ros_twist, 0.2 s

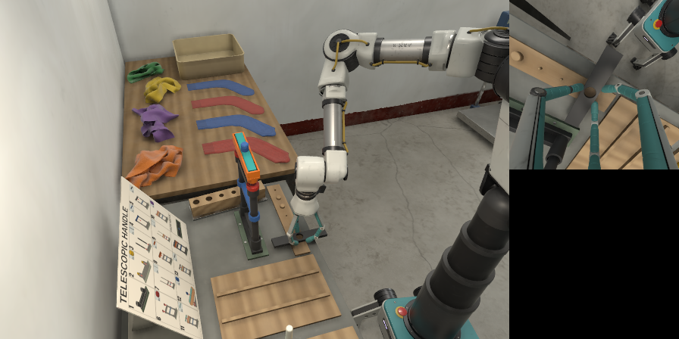R 483 -153 24, 1 0 -100, -17 98 0, 37, tips 0 -30 199, 19 12 199, -19 12 198. Base. Camera 681 567 951, -5 -76 -65, -100 9 -2

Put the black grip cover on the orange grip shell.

twist: {linear: {x: 0.002, y: 0.001, z: 0.154}, angular: {x: 0.00, y: 0.00, z: -0.36}}
gripper: {position: 0.022}
thumb: {thumb_x: 0.000, thumb_y: 0.000, thumb_z: 0.000}
index: {index_x: 0.007, index_y: 0.000, index_z: -0.004}
middle: {middle_x: -0.005, middle_y: 0.001, middle_z: 0.001}
cmd_vel: {linear: {x: 0.000, y: 0.000}, angular: {z: 0.00}}
